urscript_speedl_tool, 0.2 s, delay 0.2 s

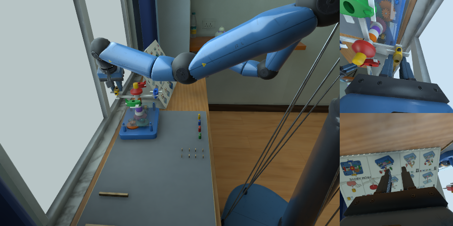R 39 534 1173, -75 66 2, -3 0 -100, 30. L -250 419 846, 0 90 43, -100 0 0, 22. Base. Camera 1502, -2 55 83, 100 4 0

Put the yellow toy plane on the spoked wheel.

speedl(in_tool([0.000, 0.000, 0.000, 0.00, 0.00, 0.00]), a=5) # right
rq_move(175) # right
speedl(in_tool([0.015, 0.002, 0.033, 0.02, -0.02, 0.03]), a=5) # left
rq_move(255) # left
set_base([0.000, 0.000, 0.00])
